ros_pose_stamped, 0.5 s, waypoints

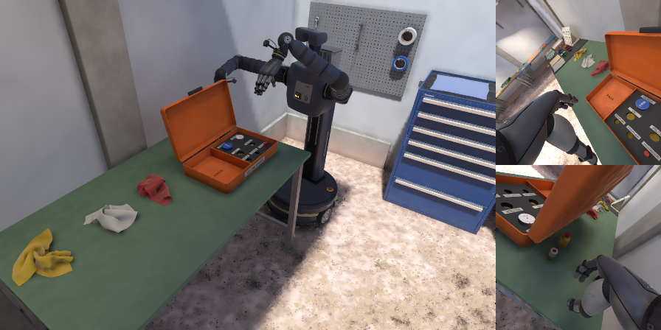R 502 -348 903, -3 7 -100, 95 31 0, 38, tips 15 20 125, 24 73 125, 6 74 126, -10 40 66, -22 39 60. L 597 128 1217, 0 0 -100, -100 0 0, 96, tips 15 12 123, 21 -106 124, 4 -106 125, -13 -107 122, -28 -104 102. Base. Camera 1666 1096 1803, -57 -58 -58, -71 70 1
right_pose: {position: {x: 0.5018, y: -0.3481, z: 0.9031}, orientation: {x: -0.586, y: -0.809, z: -0.021, w: 0.033}}
right_gripper: {position: 0.0384}
right_thumb: {thumb_x: 0.0147, thumb_y: 0.0201, thumb_z: 0.1245}
right_index: {index_x: 0.0240, index_y: 0.0733, index_z: 0.1253}
right_middle: {middle_x: 0.0062, middle_y: 0.0737, middle_z: 0.1258}
right_ring: {ring_x: -0.0099, ring_y: 0.0399, ring_z: 0.0661}
right_little: {little_x: -0.0217, little_y: 0.0388, little_z: 0.0598}
left_pose: {position: {x: 0.5972, y: 0.1284, z: 1.2172}, orientation: {x: 0.708, y: -0.707, z: 0.000, w: 0.000}}
left_gripper: {position: 0.0960}
left_thumb: {thumb_x: 0.0151, thumb_y: 0.0120, thumb_z: 0.1231}
left_index: {index_x: 0.0211, index_y: -0.1057, index_z: 0.1242}
left_middle: {middle_x: 0.0040, middle_y: -0.1062, middle_z: 0.1253}
left_ring: {ring_x: -0.0125, ring_y: -0.1069, ring_z: 0.1215}
left_little: {little_x: -0.0281, little_y: -0.1044, little_z: 0.1022}
base: {forward: 0.0000, left: 0.0000, turn_left: 0.000}

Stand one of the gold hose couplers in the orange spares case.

right_pose: {position: {x: 0.6139, y: -0.3392, z: 0.8820}, orientation: {x: -0.566, y: -0.824, z: -0.020, w: 0.030}}
right_thumb: {thumb_x: 0.0148, thumb_y: 0.0197, thumb_z: 0.1245}
right_index: {index_x: 0.0240, index_y: 0.0738, index_z: 0.1253}
right_middle: {middle_x: 0.0062, middle_y: 0.0738, middle_z: 0.1258}
right_ring: {ring_x: -0.0099, ring_y: 0.0400, ring_z: 0.0659}
right_little: {little_x: -0.0212, little_y: 0.0393, little_z: 0.0596}
left_pose: {position: {x: 0.5975, y: 0.1286, z: 1.2170}, orientation: {x: 0.708, y: -0.707, z: 0.000, w: 0.000}}
base: {forward: 0.0002, left: 0.0000, turn_left: -0.001}
